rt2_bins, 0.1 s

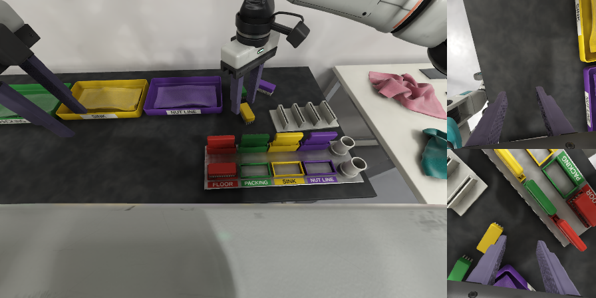R 473 -56 145, -1 0 -100, -69 73 1, 52. L 347 311 222, 0 0 -100, 100 1 0, 50. Base. Head 0 60. Camera 137 0 465, 50 0 -87, 0 -100 0

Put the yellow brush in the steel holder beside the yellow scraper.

0 136 124 125 128 128 116 151 128 128 128 128 128 128 156 128 128 128 128 128
